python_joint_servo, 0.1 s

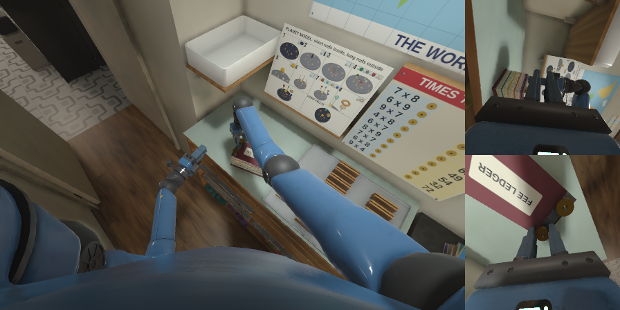R joints -22 46 42 0 -89 -5, 637 11 114, -1 0 -100, -45 89 0, 27. L joints 14 -7 85 -77 45 -18, 556 178 140, 87 -49 0, 0 1 100, 13. Torso joints 746. Base. Camera 98 6 857, 52 4 -85, 8 -100 0
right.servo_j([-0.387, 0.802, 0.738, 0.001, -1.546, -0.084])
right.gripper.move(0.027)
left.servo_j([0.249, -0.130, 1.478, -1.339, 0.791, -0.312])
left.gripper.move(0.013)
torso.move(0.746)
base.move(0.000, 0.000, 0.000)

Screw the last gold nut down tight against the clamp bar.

right.servo_j([-0.386, 0.801, 0.737, 0.004, -1.544, 0.378])
right.gripper.move(0.000)
